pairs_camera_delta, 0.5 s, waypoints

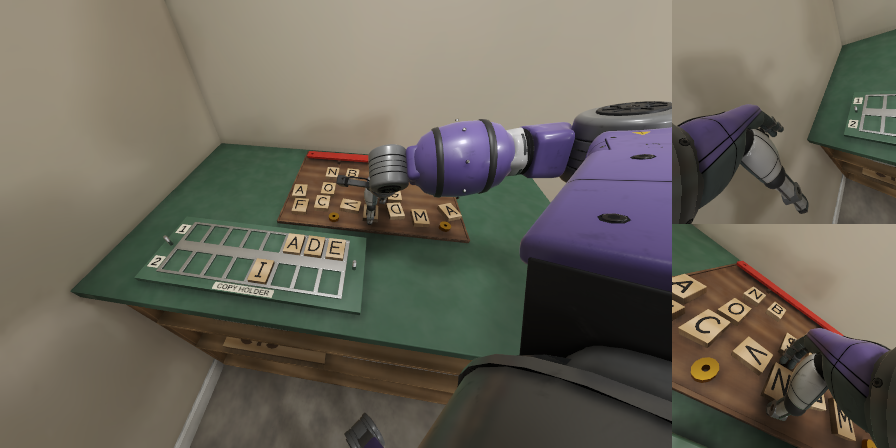R 95 -39 611, 0 68 73, 18 -72 67, 62, tips 15 8 124, 24 85 126, 7 85 125, -10 40 66. L -472 71 209, 0 68 73, 64 56 -52, 96, tips 15 12 123, 21 -106 124, 4 -106 125, -13 -107 122. Base. Head -40 47. Camera 448, 0 -68 -73

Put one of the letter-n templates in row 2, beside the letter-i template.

R: position x=+0 y=+0 z=+0 rotation rx=+0.0 ry=-1.2 rz=-1.3 grip=-25 thumb thumb_x=+0 thumb_y=+8 thumb_z=+0 index index_x=+0 index_y=-9 index_z=+0 middle middle_x=+0 middle_y=-9 middle_z=+0 ring ring_x=-1 ring_y=+0 ring_z=+0 | L: position x=+0 y=+0 z=+0 | base forward=+0 left=+0 turn_left=+0.0
